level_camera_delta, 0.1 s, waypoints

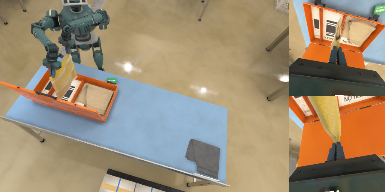R -510 1143 752, -13 88 -46, 97 0 -26, 4. L -447 1139 981, -8 96 -25, 96 1 -27, 4. Base. Camera 1599, 12 87 48, 99 -14 0

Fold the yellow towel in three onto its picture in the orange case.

R500515495499501500498 L500515495500502500497 B500500500
